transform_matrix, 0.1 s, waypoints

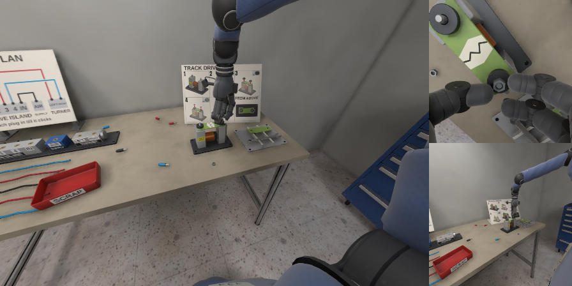R 632 -184 121, 0 0 -100, 77 -64 0, 11, tips 0 -19 160, 15 17 161, -15 12 158. Base. Head -14 40. Camera 137 -25 433, 74 -18 -64, -24 -97 0
matrix: 0.639 0.770 -0.001 0.632 0.770 -0.639 0.001 -0.184 0.000 -0.002 -1.000 0.121; gripper: 0.011; thumb: 0.000 -0.019 0.160; index: 0.015 0.017 0.161; middle: -0.015 0.012 0.158
base: 0.000 0.000 0.000
head: -0.246 0.697

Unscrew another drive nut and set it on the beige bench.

matrix: 0.860 0.511 0.004 0.630 0.511 -0.860 -0.001 -0.182 0.003 0.003 -1.000 0.121; gripper: 0.012; thumb: 0.000 -0.019 0.159; index: 0.015 0.017 0.160; middle: -0.015 0.016 0.159
head: -0.236 0.697
